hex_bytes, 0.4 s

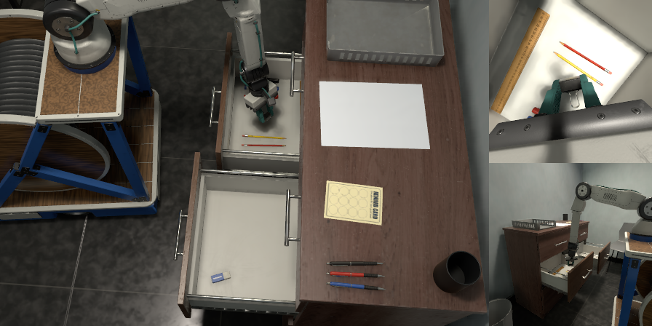R 88 1654 955, 21 95 -25, -74 -1 -67, 33. Camera 2155, 1 91 42, 100 -1 0

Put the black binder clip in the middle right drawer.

B50A9E5E58427C5679FFF
